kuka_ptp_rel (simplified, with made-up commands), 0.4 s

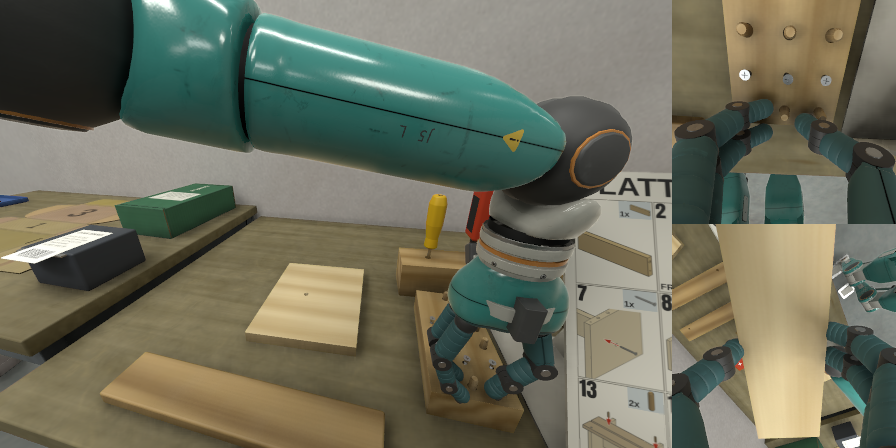R joints 118 88 -70 97 118 -116 -101, 381 -336 1237, 0 0 -100, -81 59 0, 63, tips 0 -41 145, 12 39 146, -12 39 146. L joints 91 4 -83 73 -100 79 -14, 374 -150 816, -1 0 -100, -21 -98 0, 17, tips 0 18 145, 12 -17 147, -12 -17 147. Torso joints 477. Base. Head 0 22. Camera 201 0 1068, 93 0 -38, 0 -100 0

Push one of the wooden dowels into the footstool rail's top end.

R: GRIP(48.0)
L: PTP_REL {A1 0.02, A2 0.02, A3 0.01, A4 0.05, A5 -0.01, A6 0.01, A7 0.04}
L: GRIP(18.1)
